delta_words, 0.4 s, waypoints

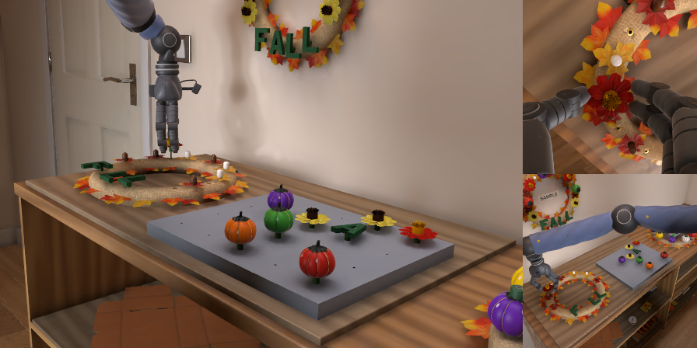R -231 283 1464, 4 100 -6, 4 -6 -100, 51, tips 0 -37 176, 15 36 178, -15 36 178. Camera 372, 1 24 97, 100 -3 0

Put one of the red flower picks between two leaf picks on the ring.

R right 1 down 7 near 1 tipaway 0 close 2t500500500i500500500m500499499
